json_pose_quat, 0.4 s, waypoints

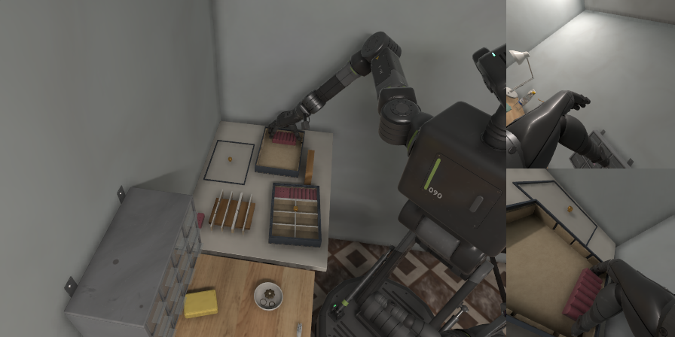R -34 -706 24, -10 -7 -99, 65 -76 -2, 96, tips 15 -13 123, 24 105 124, 6 103 126, -10 43 56, -22 42 51. L 510 96 480, 37 -92 15, -84 -40 -36, 96, tips 15 12 123, 21 -106 124, 4 -106 125, -13 -107 122, -28 -104 102. Camera 807 170 1075, -42 -55 -72, -79 61 0
{"right": {"position": [-0.034, -0.706, 0.024], "rotation": [0.013, 0.936, 0.347, -0.060], "gripper": 0.096, "thumb": [0.015, -0.013, 0.123], "index": [0.024, 0.105, 0.124], "middle": [0.006, 0.103, 0.126], "ring": [-0.010, 0.043, 0.056], "little": [-0.022, 0.042, 0.051]}, "left": {"position": [0.510, 0.096, 0.480], "rotation": [0.301, 0.462, -0.457, 0.698], "gripper": 0.096, "thumb": [0.015, 0.012, 0.123], "index": [0.021, -0.106, 0.124], "middle": [0.004, -0.106, 0.125], "ring": [-0.013, -0.107, 0.122], "little": [-0.028, -0.104, 0.102]}}

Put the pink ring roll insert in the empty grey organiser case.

{"right": {"position": [-0.033, -0.707, 0.030], "rotation": [-0.037, 0.935, 0.345, -0.076], "thumb": [0.015, -0.015, 0.122], "index": [0.024, 0.107, 0.124], "middle": [0.006, 0.106, 0.126]}, "left": {"position": [0.510, 0.095, 0.480], "rotation": [0.301, 0.463, -0.457, 0.697]}}
